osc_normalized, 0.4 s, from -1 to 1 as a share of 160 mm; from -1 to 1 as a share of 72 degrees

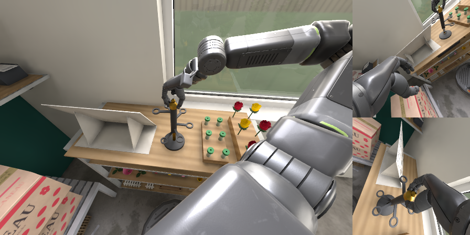R 357 -247 283, 0 1 -100, 91 42 1, 25, tips 14 27 124, 24 67 126, 6 66 125, -10 43 56, -22 41 51. L 312 299 402, 0 0 -100, -71 71 0, 46, tips 15 -16 124, 24 -77 126, 6 -77 125, -10 -40 66, -22 -39 60. Base. Head -35 47. Camera 57 -47 589, 56 -40 -73, -58 -82 0

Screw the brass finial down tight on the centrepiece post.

[-0.002, 0.001, 0.000, -0.001, 0.007, 0.014, 0.45, -0.025, -0.124, 0.032, 0.012, 0.076, 0.019, 0.003, 0.058, 0.013, 0.000, 0.000, 0.000, 0.000, 0.000, 0.000, 0.000, 0.000, 0.000, 0.000, 0.000, 0.000, 0.04, 0.000, 0.000, 0.000, 0.000, 0.000, 0.000, 0.000, 0.000, 0.000, 0.000, 0.000, 0.000, 0.000, 0.000, 0.000, 0.000, 0.000, 0.000, 0.000, 0.000]
